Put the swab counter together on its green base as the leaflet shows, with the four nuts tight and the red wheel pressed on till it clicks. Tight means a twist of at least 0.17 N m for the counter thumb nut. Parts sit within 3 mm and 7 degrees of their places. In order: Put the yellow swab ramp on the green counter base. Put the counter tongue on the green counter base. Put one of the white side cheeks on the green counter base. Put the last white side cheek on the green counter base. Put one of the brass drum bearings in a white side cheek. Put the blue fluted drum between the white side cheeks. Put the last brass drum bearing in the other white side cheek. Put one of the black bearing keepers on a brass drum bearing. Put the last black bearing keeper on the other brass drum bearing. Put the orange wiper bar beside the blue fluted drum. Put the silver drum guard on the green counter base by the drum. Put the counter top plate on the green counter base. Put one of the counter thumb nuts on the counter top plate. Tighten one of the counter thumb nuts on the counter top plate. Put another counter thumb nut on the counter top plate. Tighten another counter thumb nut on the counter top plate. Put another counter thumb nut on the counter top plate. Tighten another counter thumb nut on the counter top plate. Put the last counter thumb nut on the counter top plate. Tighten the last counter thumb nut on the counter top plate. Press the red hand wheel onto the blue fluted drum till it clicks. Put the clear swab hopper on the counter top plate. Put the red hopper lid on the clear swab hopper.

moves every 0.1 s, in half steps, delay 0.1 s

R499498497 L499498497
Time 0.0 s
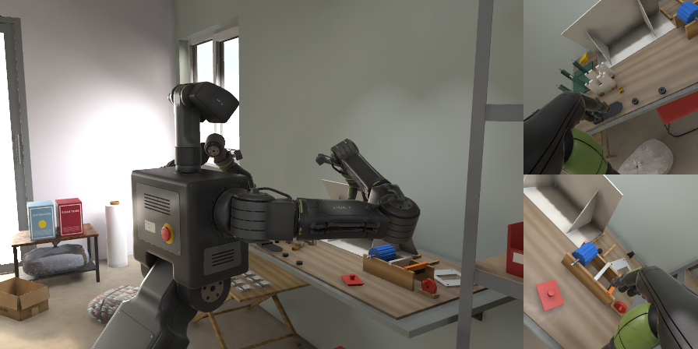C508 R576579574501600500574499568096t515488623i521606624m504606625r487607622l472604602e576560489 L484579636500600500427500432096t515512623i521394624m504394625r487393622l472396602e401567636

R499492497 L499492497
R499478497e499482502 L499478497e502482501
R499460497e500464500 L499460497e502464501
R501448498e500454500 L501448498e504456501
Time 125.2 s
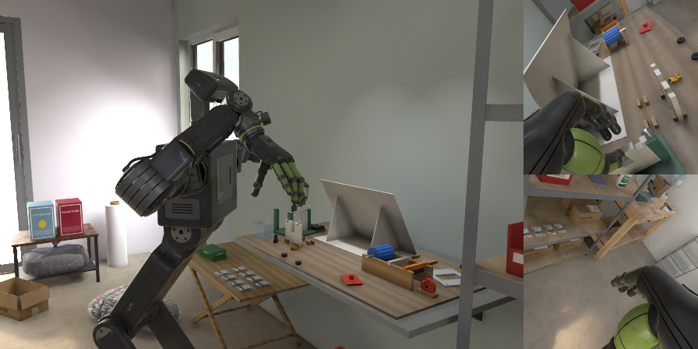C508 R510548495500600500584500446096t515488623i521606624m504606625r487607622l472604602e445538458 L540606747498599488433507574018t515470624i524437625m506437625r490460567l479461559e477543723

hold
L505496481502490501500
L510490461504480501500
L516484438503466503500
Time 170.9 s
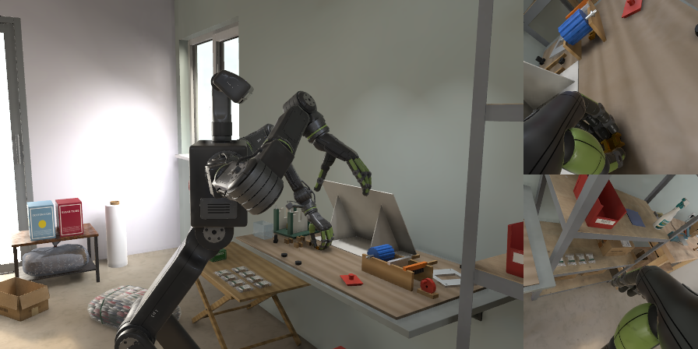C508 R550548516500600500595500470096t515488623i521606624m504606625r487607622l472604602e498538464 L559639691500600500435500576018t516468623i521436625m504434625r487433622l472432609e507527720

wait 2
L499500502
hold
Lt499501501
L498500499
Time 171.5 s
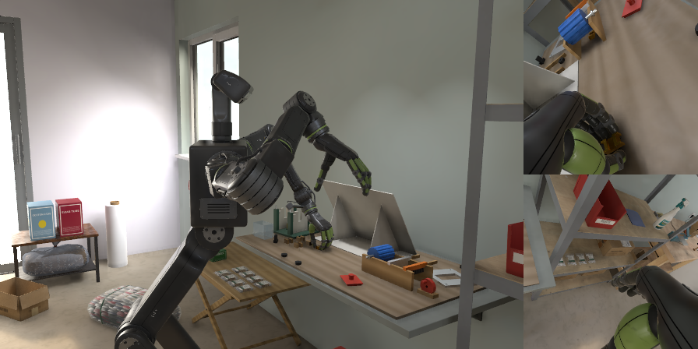C508 R550548516500600500595500470096t515488623i521606624m504606625r487607622l472604602e498538464 L559639691500600500435500576022t516471624i521435625m504434625r487433622l472432609e507528720

Lm500501500r500502500l500501500
Lt499496500i500503500m500505500r500505500l500505500
Lt500495500r500505500l500505500
Li500504500
Lt500498499i500499500m501500500
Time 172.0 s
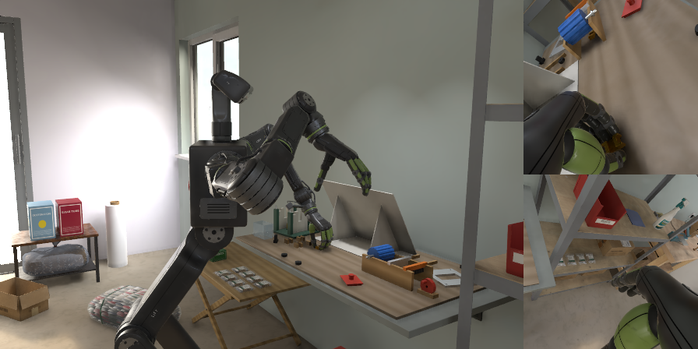C508 R550548516500600500595500470096t515488623i521606624m504606625r487607622l472604602e498538464 L559639691500600501435500576017t515470625i521437625m504438625r487438622l472436609e507527720

Lt500490497i500503499m500502499
Lt501483495i499507498m500504499
Lt502477492i499511497m500506498r500504500l500504500
Lt502476491i499513496m501508497
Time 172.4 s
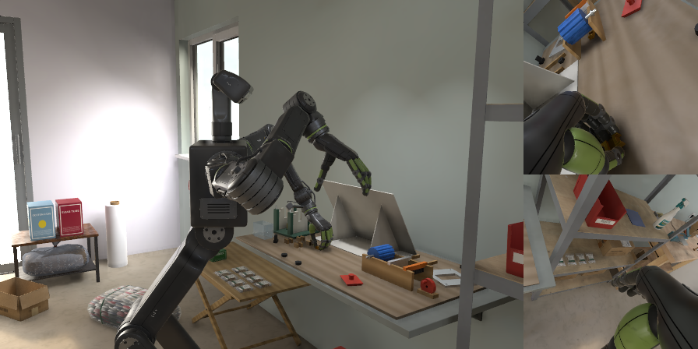C508 R550548516500600500595500470096t515488623i521606624m504606625r487607622l472604602e498538464 L559640691500600501435500576012t515466624i521438625m504439625r488439622l472437609e507527720

Lt502482493i500511496m501507497r500504500
Lt501487495i500509497
Lt501488496i500508498m500506498
hold
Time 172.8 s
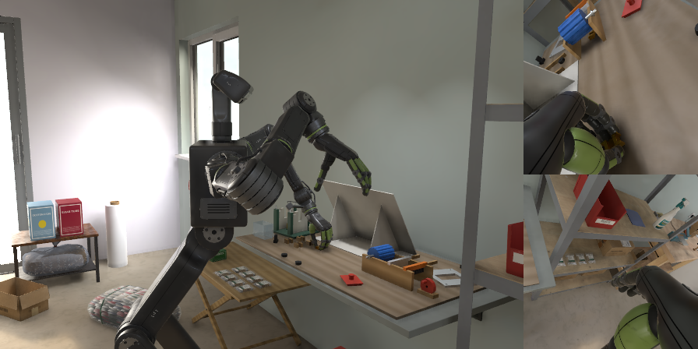C508 R550548516500600500595500470096t515488623i521606624m504606625r487607622l472604602e498538464 L559640691500600500435500576012t515465624i521438625m504439625r488443622l472441609e507528720

L498498499t501487496
L498494499
L497490501t500492497i500505498m500504498
L498486499t500493498
L498484499
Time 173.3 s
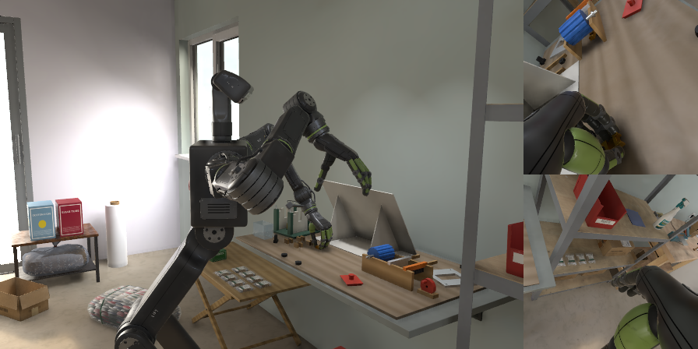C508 R550548516500600500595500470096t515488623i521606624m504606625r487607622l472604602e498538464 L559639692500600500435500576012t515466624i521438625m504439625r488443622l472441609e507527720

L500486500t501490497
Lt501486495i499507498m500505498
Lt501485495
Lt501485495i499508498
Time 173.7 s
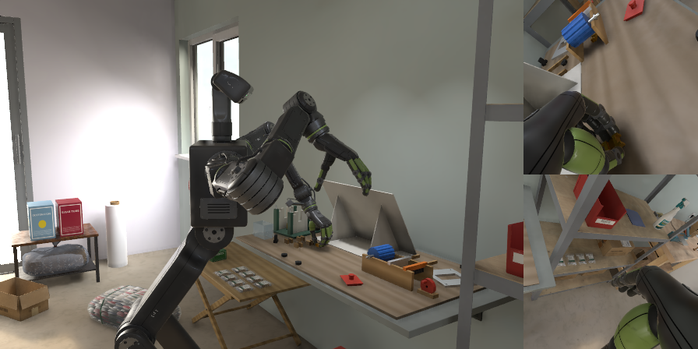C508 R550548516500600500595500470096t515488623i521606624m504606625r487607622l472604602e498538464 L559637691500600500435500576012t515466624i521438625m504439625r488443622l472441609e506525719

L498498499
L497484503
L495464507
L491438518498502499500t501487496
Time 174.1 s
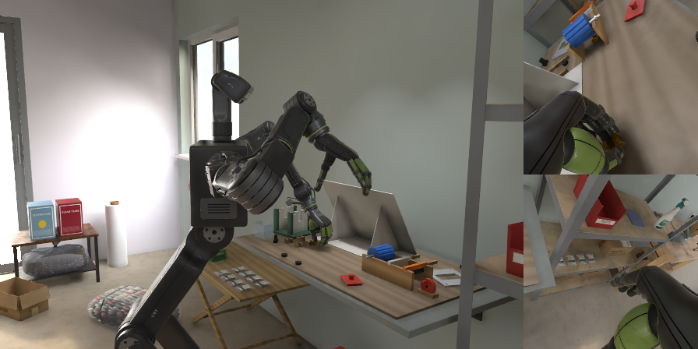C508 R550548516500600500595500470096t515488623i521606624m504606625r487607622l472604602e498538464 L559635692500600500435500576012t515466624i521438625m504439625r488443622l472441609e506524719

L487412531498504499500
L483394541499504497500t501488496
L478384543499506497500i500507497
L457396542t500489497i500507498
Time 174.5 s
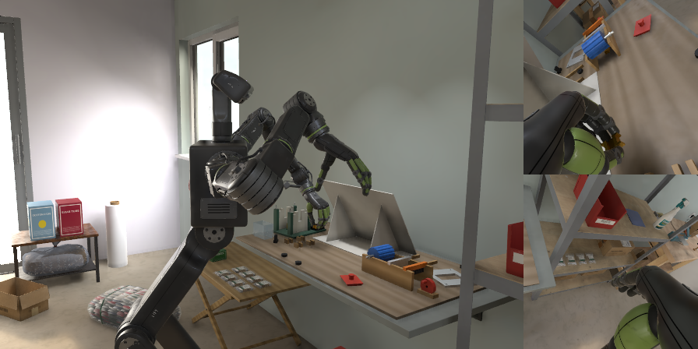C508 R550548516500600500595500470096t515488623i521606624m504606625r487607622l472604602e498538464 L556616699502600499437502578012t515466624i521438625m504439625r488443622l472441609e499510717

L429418538499504502500
L431450556497506501500t501488496
L457478591498506499500
L484500620498506499500t501489497
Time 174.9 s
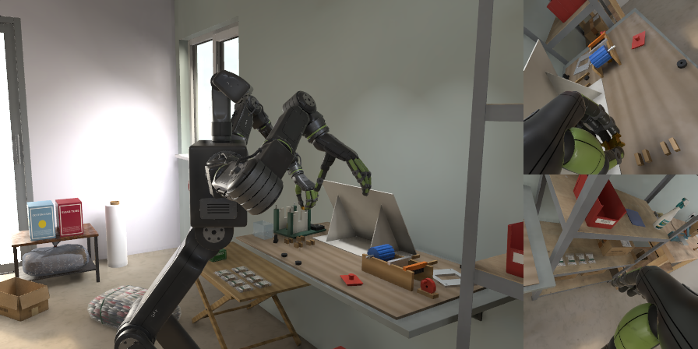C508 R550548516500600500595500470096t515488623i521606624m504606625r487607622l472604602e498538464 L544600710503600498440503580012t515466624i521438625m504439625r488443622l472441609e486498713

L503510628498506499500e521558531
L504518625t500491497i500506498m501504498
L497524609500504500500m501504499
L487524584t500491498i500505499
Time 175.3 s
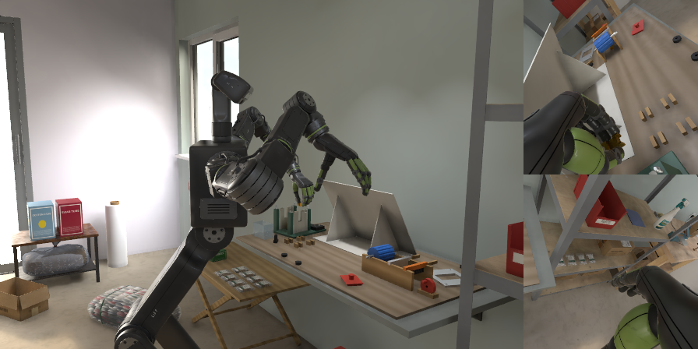C508 R550548517500600500595500470096t515488623i521606624m504606625r487607622l472604602e498538464 L544603737503600496443505582012t515466624i521439625m504439625r488443622l472441609e488509719

L484518556m500503499
L490508528t501490497i500505498m500504498
Lt501491497
L498498499t500494498i500503499m500503499
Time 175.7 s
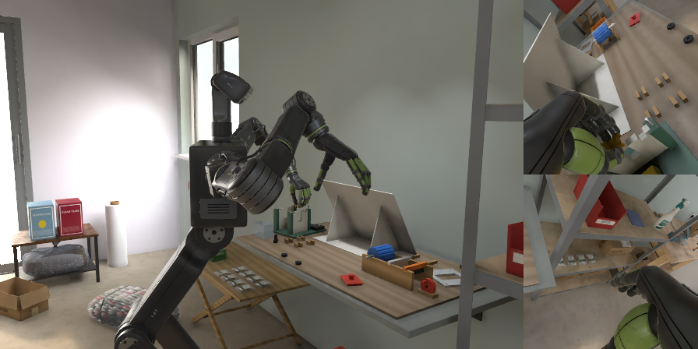C508 R550548517500600500595500470096t515488623i521606624m504606625r487607622l472604602e498538464 L542607747503600496444505582012t515466624i521439625m504439625r488443622l472441609e490520724

Lt500495499
Lt501492498i499504499
L501498498t501491497i499505498m500504498
Lt501491498r500501500l500501500
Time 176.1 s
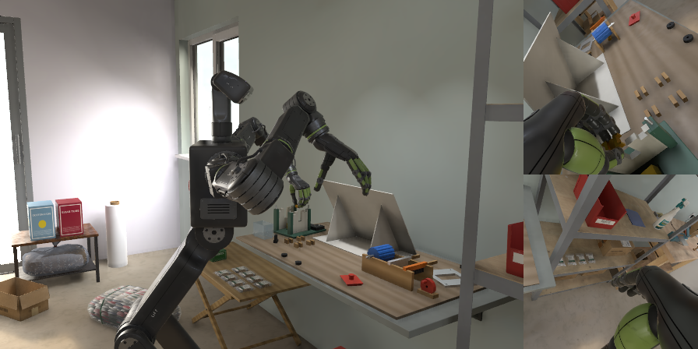C508 R550548517500600500595500470096t515488623i521606624m504606625r487607622l472604602e498538464 L542607747503600497444504582013t515467624i521438625m504439625r488443622l472441609e489520724

L501504496503498499500t500492498i500505499
L501508496503494499500t500491498m500504499
L501506496t501489497i500506499
Lt501490497i500505498
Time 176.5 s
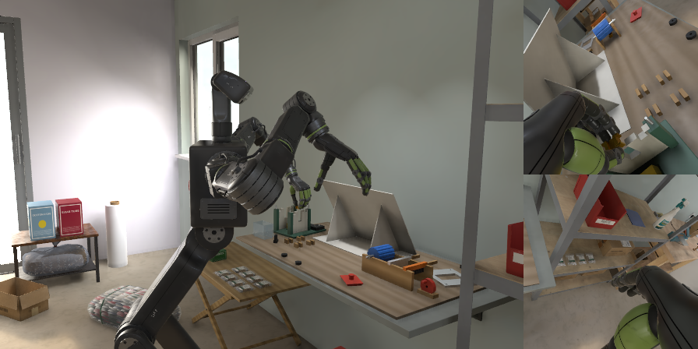C508 R550548517500600500595500470096t515488623i521606624m504606625r487607622l472604602e498538464 L542609747503600498442504581013t515467624i521438625m504439625r488444622l472442609e489520724

Lt500493498i500504499m501503499
Lt500495499i500503499
Lt500497499i500502499
Lt500497499m500502499
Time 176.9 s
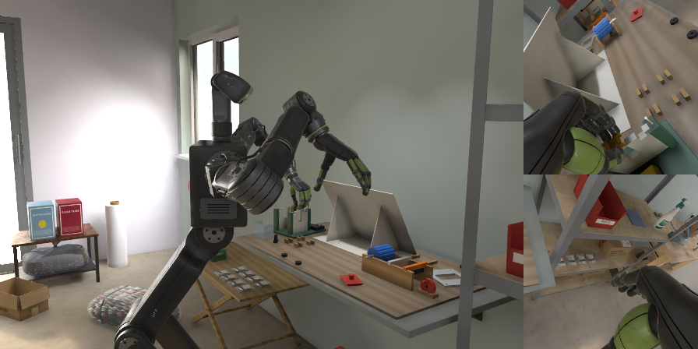C508 R550548517500600500595500470096t515488623i521606624m504606625r487607622l472604602e498538464 L542609747503600498441504581013t515467625i521438625m504439626r488444622l472442609e489520724

Lt500497499i500501500
L499496496
Lt501493498i500503499m500503499
Li500504499
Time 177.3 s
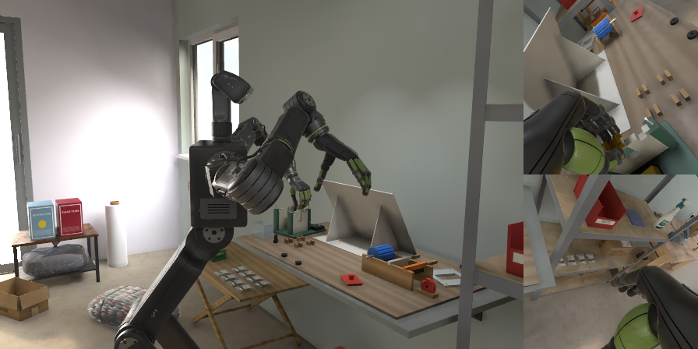C508 R550548517500600500595500470096t515488623i521606624m504606625r487607622l472604602e498538464 L542609747503600498441504581014t515467625i521438625m504439625r488444622l472442609e489520724

Ll500501500
L500498500t500493498
L500500500502500501500m500504499
L498504499504500501500
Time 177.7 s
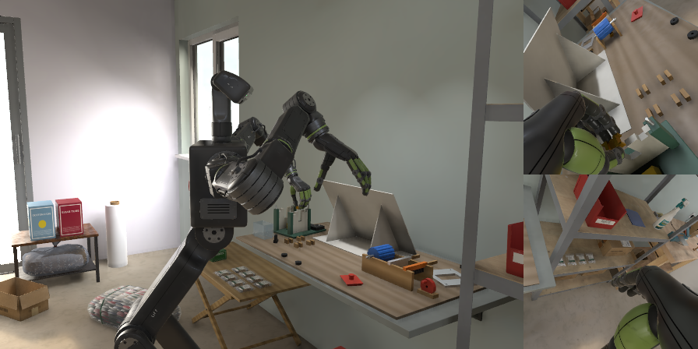C508 R550548517500600500595500470096t515488623i521606624m504606625r487607622l472604602e498538464 L542609747503600498441504581013t515467624i521438625m504439625r488444622l472443609e489520724

L498506499504502501500
L499506497503502503500t500495499m500503499
L499504497i499503499
L499500497502500501500t500496499i499502499
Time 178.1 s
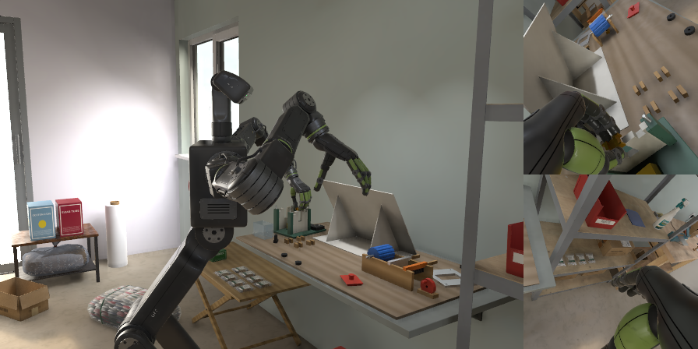C508 R550548517500600500595500470096t515488623i521606624m504606625r487607622l472604602e498538464 L542610747501600500442501582013t515467624i521438625m504440626r488444622l472443609e490520724

Lt500496499m500502499
L499498497t500497499i500501500
L501498498
L500498500t500496499i500502500
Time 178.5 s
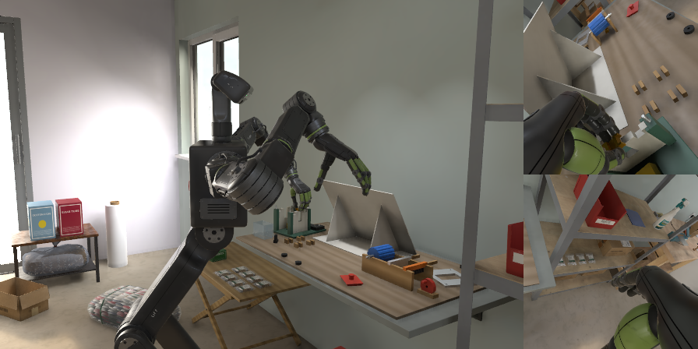C508 R550548517500600500595500470096t515488623i521606624m504606625r487607622l472604602e498538464 L542611747501600501442500582014t515468625i521438625m504440626r488444622l472443609e490520724

L499498502
hold
L498500499
hold
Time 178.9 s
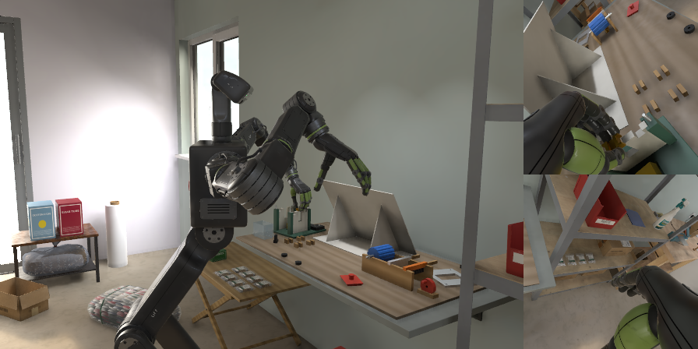C508 R550548517500600500595500470096t515488623i521606624m504606625r487607622l472604602e498538464 L542611747501600501442500582014t515468624i521438625m504440626r488444622l472443609e490520724

L496500499t500497499
hold
hold
L499498497
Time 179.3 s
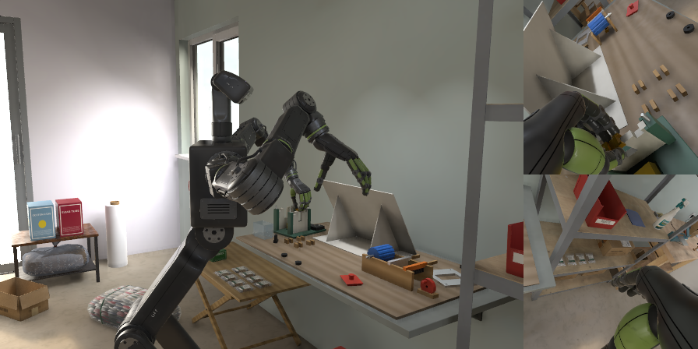C508 R550548516500600500595500470096t515488623i521606624m504606625r487607622l472604602e498538464 L542611747502600501442500582014t515468624i521438625m504440625r488444622l472443609e490521724

L499500496t500495499
L501500498t500494499i500503499
Lm500502499
L500498500
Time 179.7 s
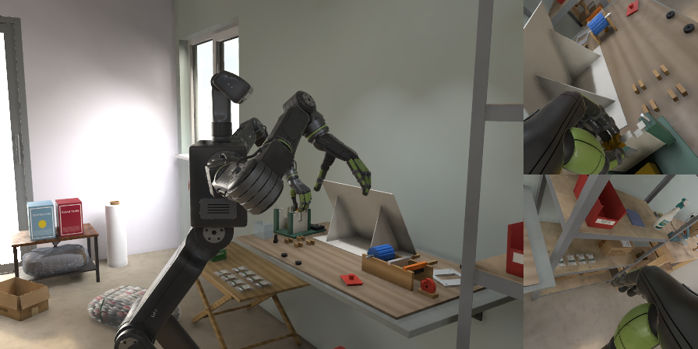C508 R550548517500600500595500470096t515488623i521606624m504606625r487607622l472604602e498538464 L542612747501600501442500582013t515467624i521438625m504440625r488444622l472443609e490521724

L500498500t499495499
Lt499496499i500502499
L498498499t499497499
Li500501500m500501500
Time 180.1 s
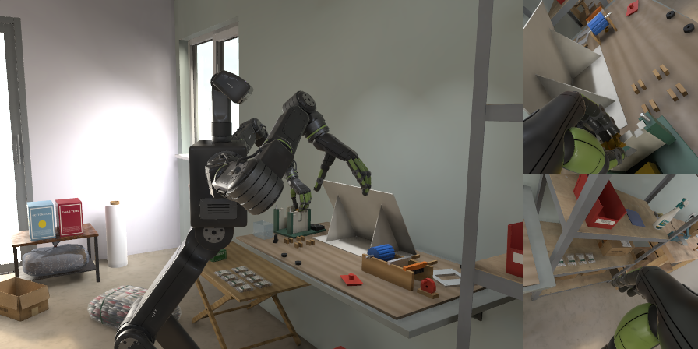C508 R550548516500600500595500470096t515488623i521606624m504606625r487607622l472604602e498538464 L542612747501600501442500582013t515468625i521438625m504440625r488444622l472443609e490521724

hold
Lt500495499i500502500
Li500503499m500502499
L501502498496502505500
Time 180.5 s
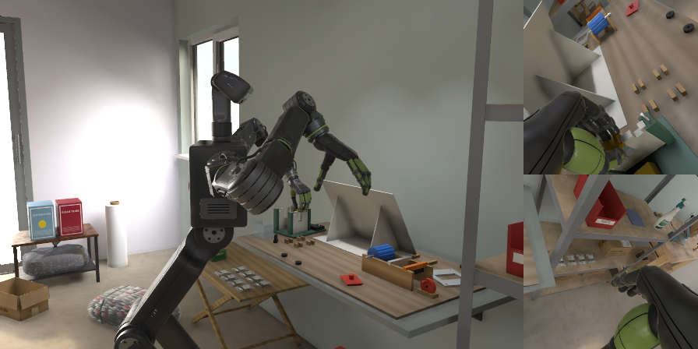C508 R550548517500600500595500470096t515488623i521606624m504606625r487607622l472604602e498538464 L542612747501600501442500582014t515467625i521438626m504440626r488444622l472443609e490521724

L502504501490504511500t499497499i500502499
L501514503489504513500i500501500
L500524500492502510500m500501500
L498532499t500495499i500502500
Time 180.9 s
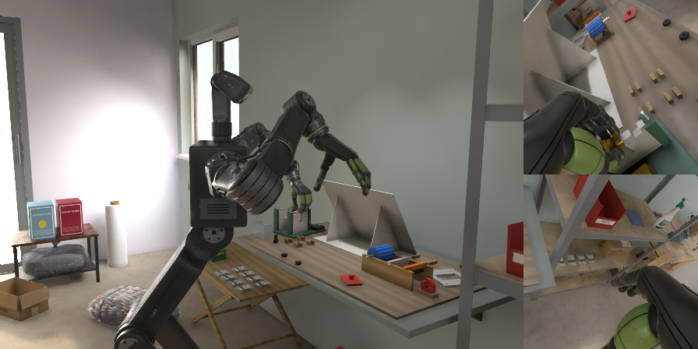C508 R550548516500600500595500470096t515488623i521606624m504606625r487607622l472604602e498538464 L542614747494600495444501583014t515468624i521438625m504440625r487444622l472443609e495526724

L498536499i500503499m500502499
L498532499
L498526499t500497499i500502499
L498516499
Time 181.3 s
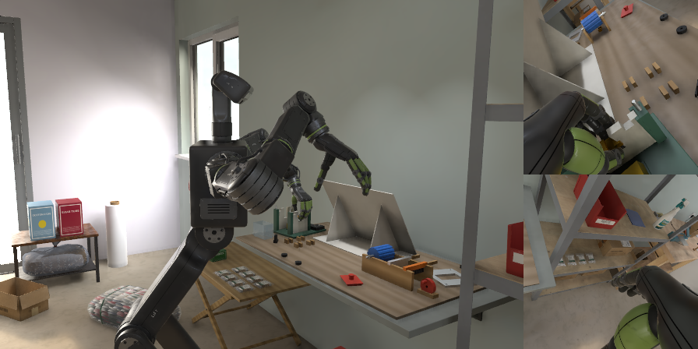C508 R550548517500600500595500470096t515488623i521606624m504606625r487607622l472604602e498538464 L542621747493600494444501583013t515467625i521438625m504440625r487444622l472443609e498532724

L498506499
Lt501495499i500503499
Lt501492498i500504499m501503499r500501499
Lt501491498i500505499
Lt501494498i500504499m500502499r500501500
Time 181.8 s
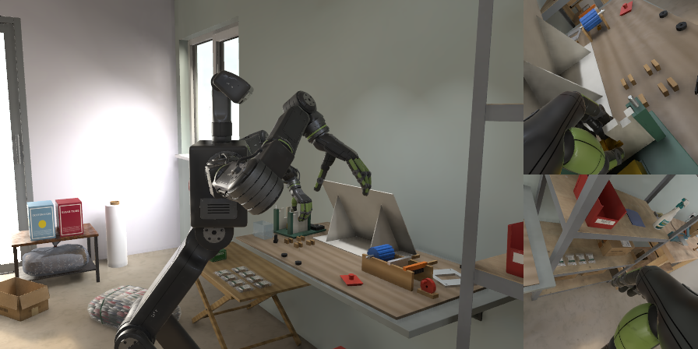C508 R550548516500600500595500470096t515488623i521606624m504606625r487607622l472604602e498538464 L542623747493600494444501583013t515467624i521438625m504440625r487444622l472443609e498534725

Lt500499500i500501500m499501500
Lt500502500i500499500m499499500r500499500l500499500
Lt500504500i500496500m500496500r500496500l500496500
Lt500505500i500495500m500495500r500495500l500494500
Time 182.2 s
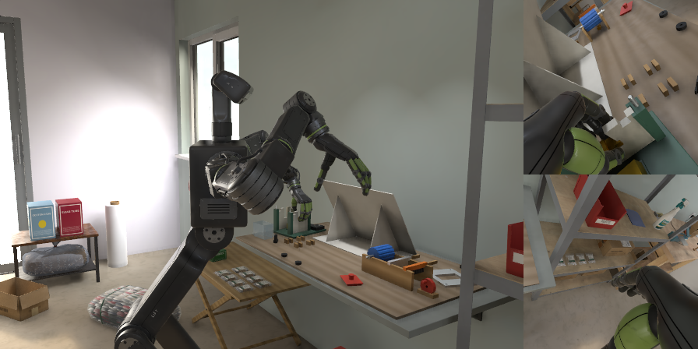C508 R550548517500600500595500470096t515488623i521606624m504606625r487607622l472604602e498538464 L542623747493600494444501583014t515468624i521437625m503439626r487444622l472443609e498534725

hold
Lt500503500i500499500m500497500r500492500l500492500
Ll500493500
L499494497
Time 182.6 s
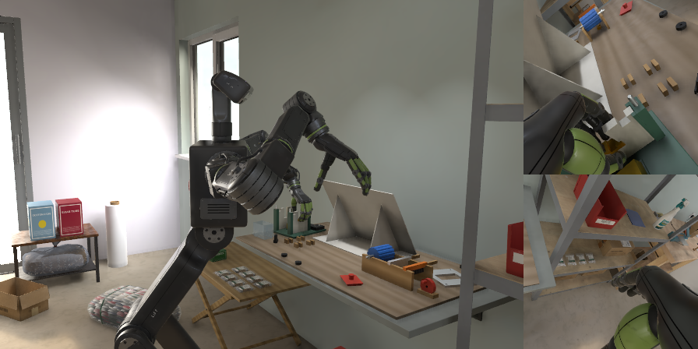C508 R550548517500600500595500470096t515488623i521606624m504606625r487607622l472604602e498538464 L542623747493600494444501583024t515472624i521433625m503434626r487438622l472436609e498534725

L499482497
L499466497
L501444498
L499432497
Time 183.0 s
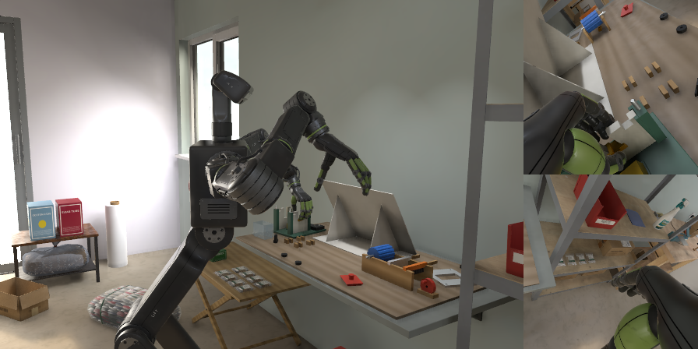C508 R550548517500600500595500470096t515488623i521606624m504606625r487607622l472604602e498538464 L542620747493600494444501583025t515473624i521433625m503433625r487433622l472431609e497531725

L499440497e496460492
L499458497e500472494
L499478497
hold
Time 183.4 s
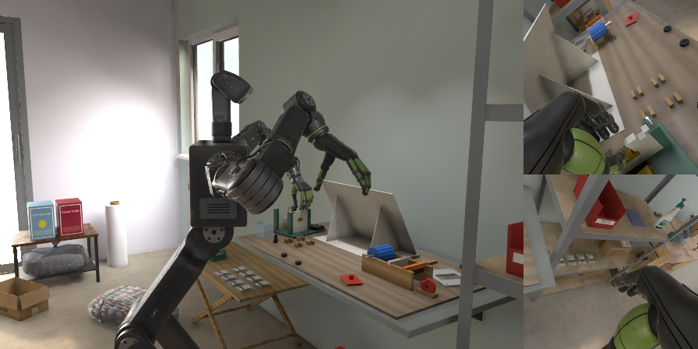C508 R550548516500600500595500470096t515488623i521606624m504606625r487607622l472604602e498538464 L543608747493600494444501583025t515473624i521433625m503433625r487433622l472431609e495523723

hold
hold
L501480498
L499464497
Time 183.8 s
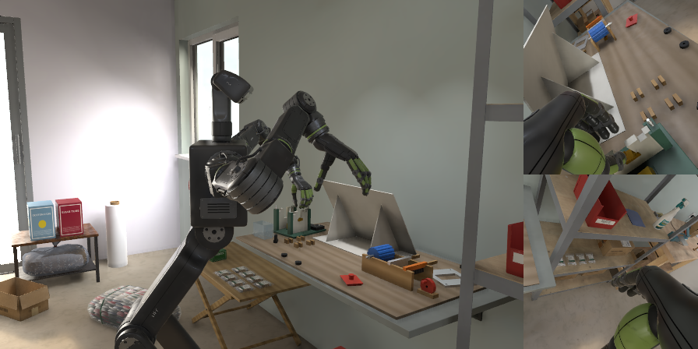C508 R550548517500600500595500470096t515488623i521606624m504606625r487607622l472604602e498538464 L542607747493600494444501583025t515473624i521433625m503433625r487433622l472431609e495523723

L499460497
L498468499
L498480499
hold
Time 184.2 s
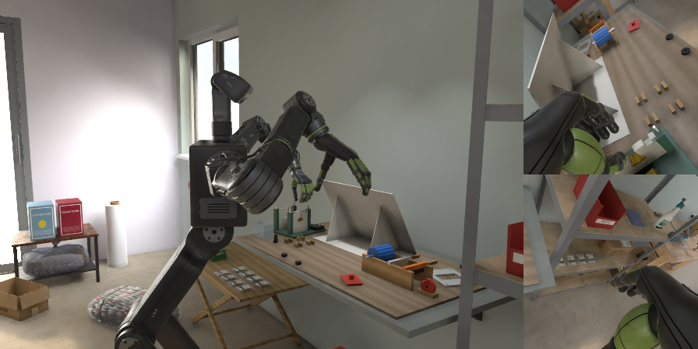C508 R550548516500600500595500470096t515488623i521606624m504606625r487607622l472604602e498538464 L542600747493600494444501583025t515473624i521433625m503433625r487433622l472431609e494519722

hold
hold
B502497504
B506488516
B513476533
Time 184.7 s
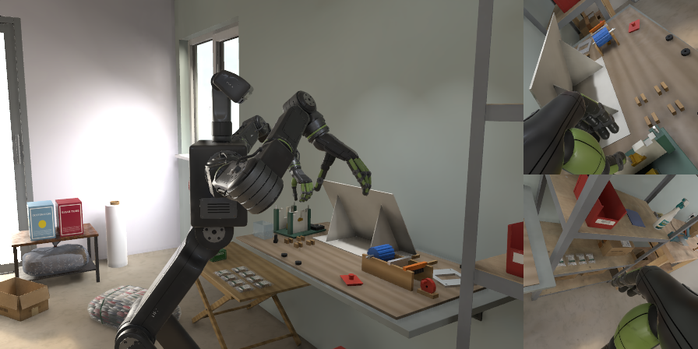C508 R550548517500600500595500470096t515488623i521606624m504606625r487607622l472604602e498538464 L542600747493600494443501582025t515473624i521433625m503433625r487433622l472431609e493518722

B519465548
B525456559
B528451566
B529450569
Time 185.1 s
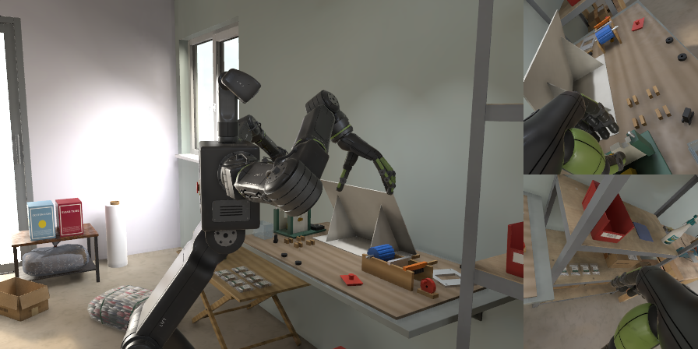C508 R567548515500600500599500483096t515488623i521606624m504606625r487607622l472604602e522538456 L530600743494600493433501575025t515473624i521433625m503433625r487433622l472431609e485517711

B527454565
B523460557
B517469544
B511480528
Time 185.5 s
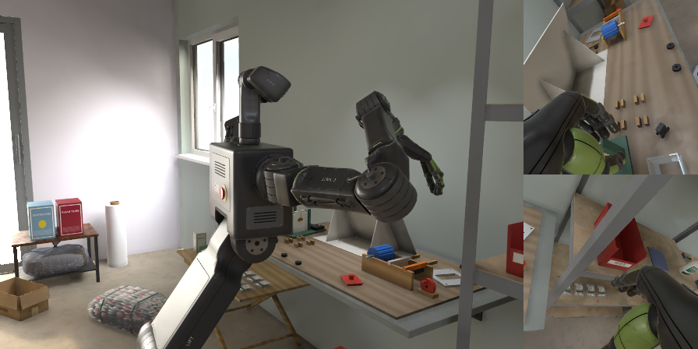C508 R595549517500600501600500502096t515488623i521606624m504606625r487607622l472604602e562538451 L514599733495600492420500560025t515473624i521433625m503433625r487433622l472431609e475518695

B504492511
hold
hold
hold
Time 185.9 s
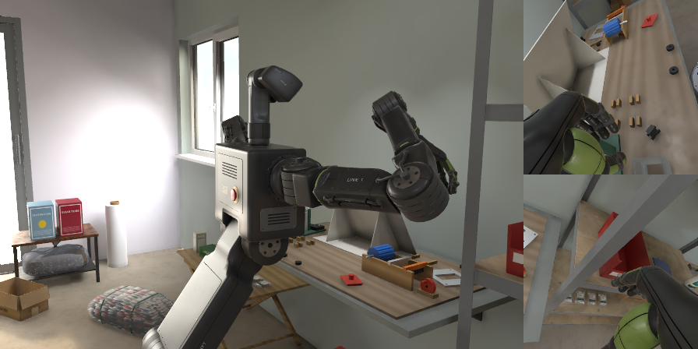C508 R601548519500600500600500507096t515488623i521606624m504606625r487607622l472604602e572538451 L510600731496600492417501556025t515473624i521433625m503433625r487433622l472431609e473518690

hold
hold
hold
hold
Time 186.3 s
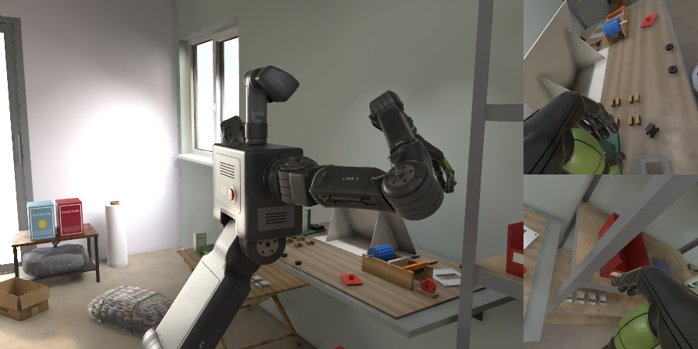C508 R601548519500600500600500507096t515488623i521606624m504606625r487607622l472604602e572538451 L510600731496600492417501556025t515473624i521433625m503433625r487433622l472431609e473518690

hold
hold
R499500502502500501500
R498500510508500503500
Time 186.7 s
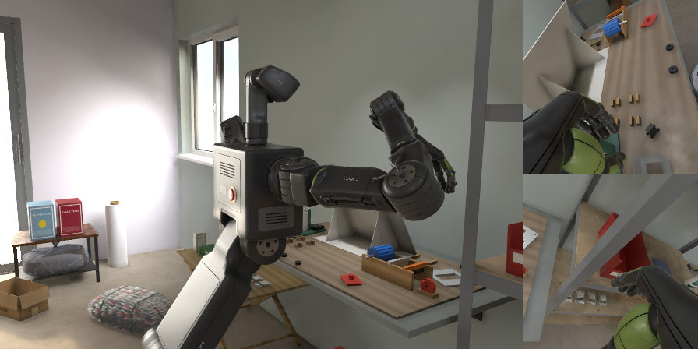C508 R601548519500600500600500507096t515488623i521606624m504606625r487607622l472604602e572538451 L510600731496600492417501556025t515473624i521433625m503433625r487433622l472431609e473518690

R498502523513502505500
R498502535519502507500
R495504549526504509500
R491504561533506514500e509494510
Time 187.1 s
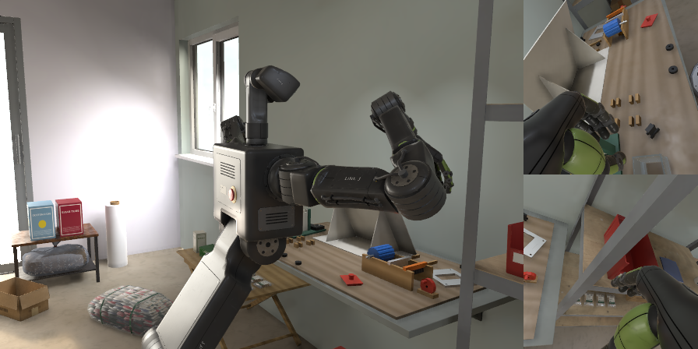C508 R601549524497600509600503506096t515488623i521606624m504606625r487607622l472604602e573538452 L510600731496600492417501556025t515473624i521433625m503433625r487433622l472431609e473518690

R485502571538506518500e509490510
R480498578542508524500e515496512
R474494584548512532500e517496517
R469490591552514540500e517496517
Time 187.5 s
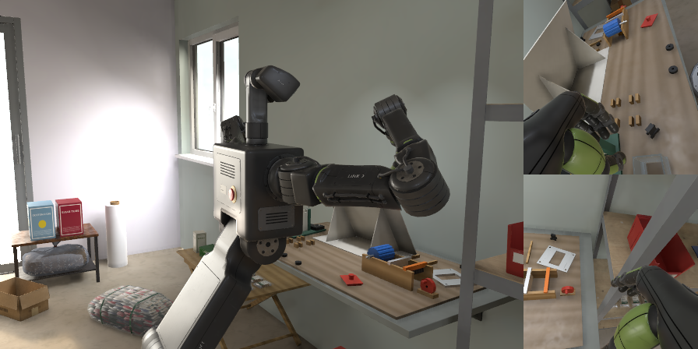C508 R597549541485592536599514504096t515488623i521606624m504606625r487607622l472604602e576537455 L510600731496600492417501556025t515473624i521433625m503433625r487433622l472431609e473518690

R464484593551518546500e519494518
R460480592551520554500e520492522
R459472591551524565500e520492522
R460466588548526573500e523496525
